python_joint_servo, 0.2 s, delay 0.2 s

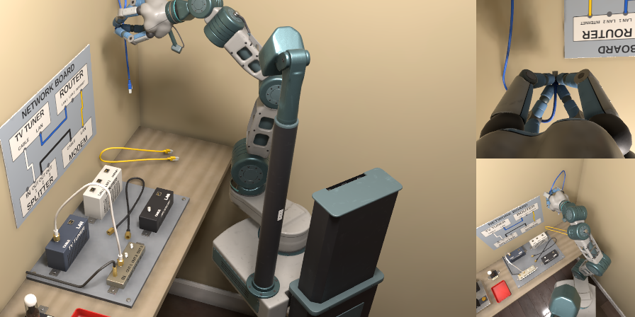R joints -9 -47 -18 71 33 59 -65, 533 267 546, 73 54 -42, -17 74 65, 11, tips 0 -15 158, 16 0 158, 0 14 156, -15 0 156. Torso joints 551. Base. Camera -910 912 1312, 64 -47 -61, -55 -83 7
arm.servo_j([-0.149, -0.816, -0.314, 1.241, 0.582, 1.023, -1.137])
arm.gripper.move(0.011)
arm.move_thumb(0.000, -0.015, 0.158)
arm.move_index(0.016, 0.000, 0.158)
arm.move_middle(0.000, 0.014, 0.156)
arm.move_ring(-0.015, 0.000, 0.156)
torso.move(0.551)
base.move(0.000, 0.000, 0.000)

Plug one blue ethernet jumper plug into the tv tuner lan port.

arm.servo_j([-0.196, -0.763, -0.314, 1.211, 0.602, 1.028, -1.165])
arm.gripper.move(0.000)
arm.move_thumb(0.000, -0.013, 0.157)
arm.move_middle(0.000, 0.002, 0.150)
arm.move_ring(-0.002, 0.000, 0.149)
